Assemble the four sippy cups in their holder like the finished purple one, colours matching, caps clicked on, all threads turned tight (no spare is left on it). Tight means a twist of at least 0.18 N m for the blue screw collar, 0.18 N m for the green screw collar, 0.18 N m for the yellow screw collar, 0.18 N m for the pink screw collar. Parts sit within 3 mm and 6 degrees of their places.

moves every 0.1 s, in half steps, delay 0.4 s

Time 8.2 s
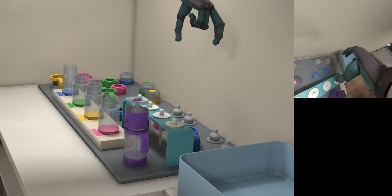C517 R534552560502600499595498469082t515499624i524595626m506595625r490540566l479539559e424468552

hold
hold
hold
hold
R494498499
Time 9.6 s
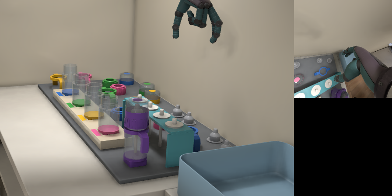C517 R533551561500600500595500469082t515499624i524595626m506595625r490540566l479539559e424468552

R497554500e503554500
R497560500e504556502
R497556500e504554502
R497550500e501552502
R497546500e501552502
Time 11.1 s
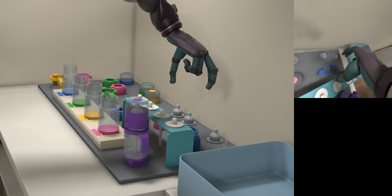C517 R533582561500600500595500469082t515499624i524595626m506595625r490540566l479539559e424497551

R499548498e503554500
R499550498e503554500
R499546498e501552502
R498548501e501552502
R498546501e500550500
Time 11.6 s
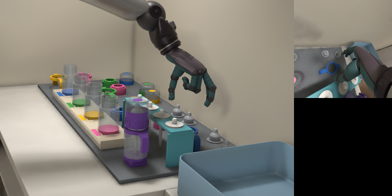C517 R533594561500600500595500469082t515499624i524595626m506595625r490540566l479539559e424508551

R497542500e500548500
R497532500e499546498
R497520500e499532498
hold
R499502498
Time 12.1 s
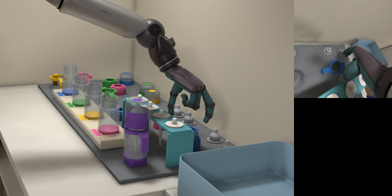C517 R533605561500600500595500469082t515499624i524595626m506595625r490540566l479539559e424519552

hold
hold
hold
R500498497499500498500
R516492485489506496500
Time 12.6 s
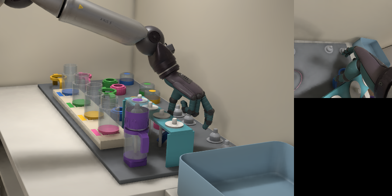C517 R533608561500600500595500469082t515499624i524595626m506595625r490540566l479539559e424525551

R533488471480510491500
R540488460473514488500
R533490455473514488500
R521494462478512489500
R512496473485508491500
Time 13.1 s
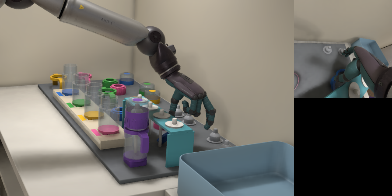C517 R535608559501600496595498467082t515499624i524595626m506595625r490540566l479539559e424526552

hold
hold
hold
R499498498
hold
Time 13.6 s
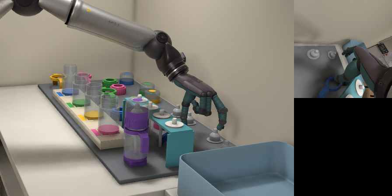C517 R541606551508598480591485461082t515499624i524595626m506595625r490540566l479539559e427531559

R497502497
R492522493498500501500
R487542487
R486554486
R487554484
R489546486
R490536490
R492522493
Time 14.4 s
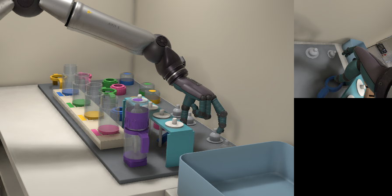C517 R541610549508597479591484461082t515499624i524595626m506595625r490540566l479539559e428532560

R494512499
R498504514
R501502530
R505500545
R509500552502498499500
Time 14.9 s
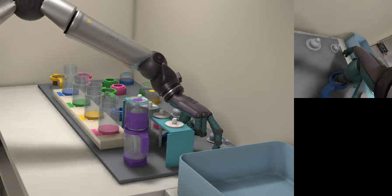C517 R539620546508597478591484461082t515499624i524595626m506595625r490540566l479539559e429534561

R514498556
R518498555502496499500
R523500548501496502500
R525500541501496502500
R529498533
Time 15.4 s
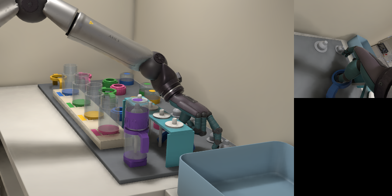C517 R540620553508597479591484461082t514499624i524595626m506595625r490540566l479539559e429536564

R532498523502496499500
R530500515
R528500506
R520498502
R514496499
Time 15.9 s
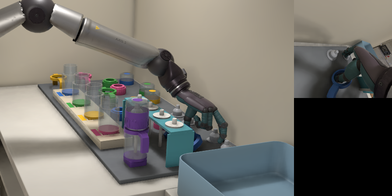C517 R545620564508598480592485463082t515498624i524595626m506595625r490540566l479539559e432543567

R507490499
R503482500
R503466503500498500500
R504448505
R503440503
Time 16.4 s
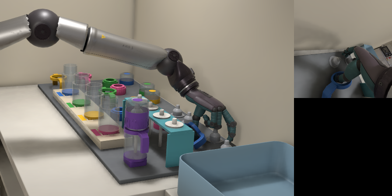C517 R551620566508598480592485464083t515498624i524595626m506595625r490540566l479539559e435552567

R498442501
R497458500
hold
hold
hold
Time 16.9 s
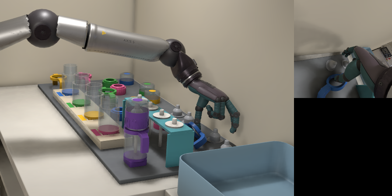C517 R553613567508598481593485465082t515498624i524595626m506595625r490540566l479539559e435551566

R489502493
R483506488503500500500
R476502486e488462482
R475496484504500502500e488462482
R474492487e487464484
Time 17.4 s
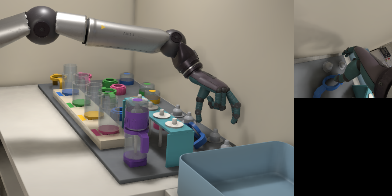C517 R553608567508598481593485465082t515498624i524595626m506595625r490540566l479539559e435550566

R474494487504500502500
R474496487
R473498486504500502500
R473500486
R472502487504498502500
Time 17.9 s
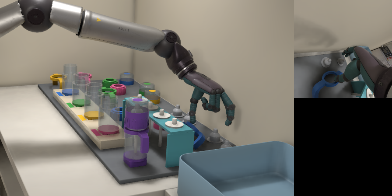C517 R548608564508598483593487465082t515498624i524595626m506595625r490540566l479539559e432541563

R476502489
R478504489504500502500
R482506491504500502500
R485506491
R488504494504498502500
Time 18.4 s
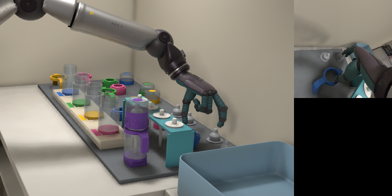C517 R542608561507599485593489465082t515498624i524595626m506595625r490540566l479539559e429534561

R491502495
hold
hold
R496494501
R494488502501500502500
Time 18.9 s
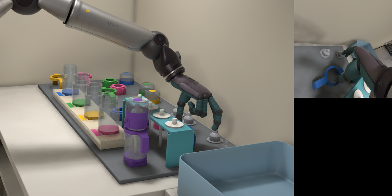C517 R539610560505599488593491466082t515498624i524595626m506595625r490540566l479539559e427530559

R482488512508498504500
R468492523513496507500
R460498527516494507500
R463500524515494506500
R477500516511496504500
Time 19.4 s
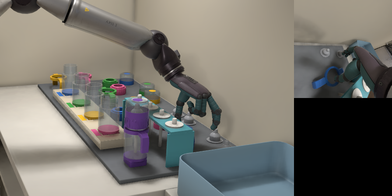C517 R538609560505599489594492466082t515498624i524595626m506595625r490540566l479539559e426529558

hold
R496498501501500502500
hold
hold
R496494501488500504500t500506500i500496500m501495500
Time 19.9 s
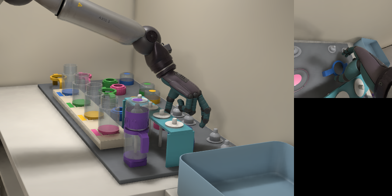C517 R531609565500600500595499469082t515498624i524595626m506595625r490540566l479539559e423524554

R493494501473500508500
R491496502465500510500i500496500m500495500
R491502502465502510500i500501500m500499500
R493502501476502509500t500508501i500497500m500497500
R496502501488500504500t500501500i500498500m500499500
Rt500499500
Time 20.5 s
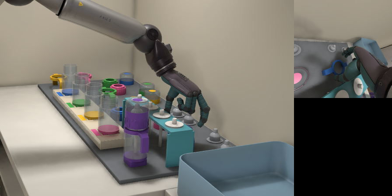C517 R531608565498600493595500469075t515502624i524592626m507592625r490540566l479539559e423525557

R499498498
R499498498
hold
hold
R499512498
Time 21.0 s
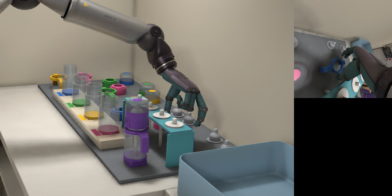C517 R529609565492597477595500468068t515506624i524590626m506589625r490540566l479539559e425527563

R499524498
R497532500
R497526500
R497516500
hold
hold
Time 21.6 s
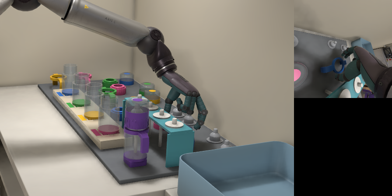C517 R529611565492597477595500469070t515504624i524590626m506589625r490540566l479539559e425528563

hold
Rt500505500i500496500m500495500
hold
Rt500505500i500496500m500495500
Rt500505500i500496500m500495500
Rt500505500i500496500m500495500
Rt500505500i500496500m500495500
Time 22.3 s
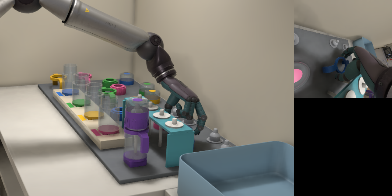C517 R529614565492597477595500469069t515505624i524589626m506588625r490540566l479539559e426530564

Rt500499500i500495500m500500499
hold
Rt500503500i500499500m500498500
Rt500511500i500499500m500495500r500500499l500501499
Rt501517498i500496499m500492499r500500497l500500497
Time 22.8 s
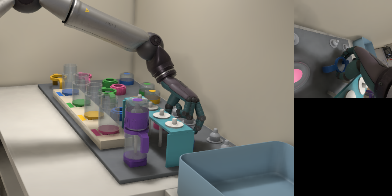C517 R529614565492597477595500469057t515511624i524582626m506582626r490540566l479539559e426530564

Rt501516498i499494499l501500497
R499494498t501516498i499493499m500491498r500500497l501500497
R499474498r500500497l501501498
R497448500l500500498
R494416502r500500497l500500498
R486394508e474462490
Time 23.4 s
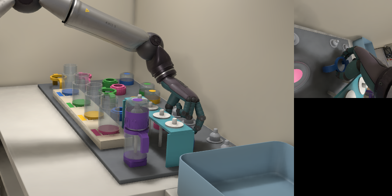C517 R529614565492597477595500469054t515512624i524582625m506581625r490540563l479539557e426530564

R472388525i500493500r500501497l500501498e465454498
R453396543500502500500e455446508
R433416564e447442520
R422434575r500501498l500501499
R414452584
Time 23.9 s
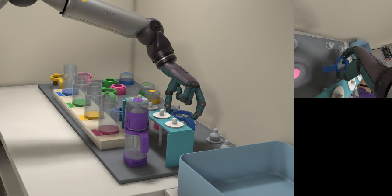C517 R529602565492597477595500469054t516512624i523581625m506581625r490540560l479539554e423524563

R410464585
R408476587r500502499l500501499
R408484587
R408490589
R406492588
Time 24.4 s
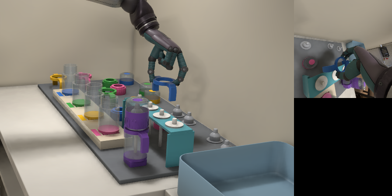C517 R515584579492597477595500468054t516512624i524581626m506581625r490541557l478541552e410511567

R406492588500502500500e461482521
R406492588
R408492589
R408494589
R408492589
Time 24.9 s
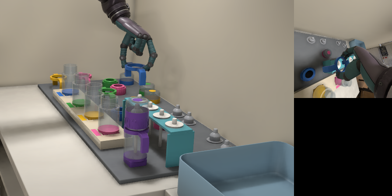C517 R494580599493597477595500468054t516512624i524581626m506581625r490543556l478542551e398504573

R406492588
R406492588
R406494588
R408494587
R410496585
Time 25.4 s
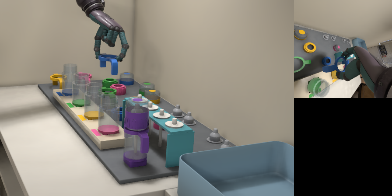C517 R473579620493597477594499467054t516512624i524581626m506581625r490543556l478542551e389501579

R416502580501502502500e492514537
R427512569e496518537
R449534546e502518532
R472554523500500500500
R488560507
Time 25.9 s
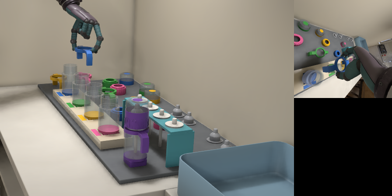C517 R452577640493597477594499467054t516512624i524581626m506581625r490543556l478542551e384501587

R497552500
R499530498
hold
hold
hold
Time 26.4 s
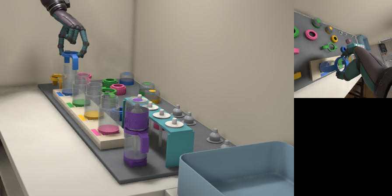C517 R441586651492597477594500466054t516512624i524581626m506581625r490543556l478542551e384505593

hold
hold
R502498496
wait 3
R496502495503500500500
R496508495504498499500
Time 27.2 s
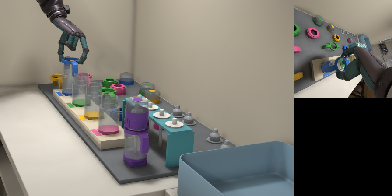C517 R441590651492597477594500466054t516512624i524581626m506581625r490543556l478542551e384506594

R496520495
R497532497503498500500
R497536497
R499532498
R500524497
R499516498
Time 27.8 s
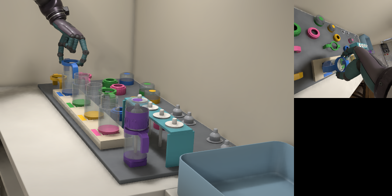C517 R441592651492597479594500467054t516512624i524581626m506581625r490543556l478542551e384505594

R499508498
hold
hold
hold
Rt500508500i499496500m500495500
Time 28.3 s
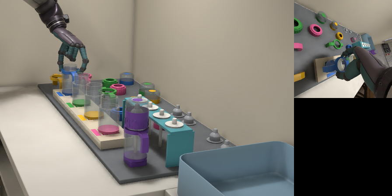C517 R441599651492597479595501467054t516512624i524581626m506581625r490543556l478542551e385507596

R499500496500498500500t501500500i500499500m500499500
Rt500498500i500502500m500502500
R499494496t500496500i500505500m500504500
R499474498503496500500t499491500i500511500m500511500r500499502l500499501
R497450503503492500500t499487500i500513500m500513500r500497503l501497503
R490436516507480502500t500491500i500509500r500498506l500499504
R481438533511468504500r500499504l500499503
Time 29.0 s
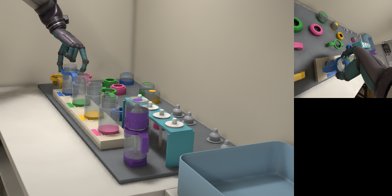C517 R441599651492597479595501468058t516510624i524582626m506582625r490543556l478542551e385507596

R471460554514460504500m500501500r500500503l500501504
R467486568514456502500r500500502l501499505
R463510576514456502500l501499504e503502500
R463520576514456502500r500500502e508506504
R464526573514456502500r500500502
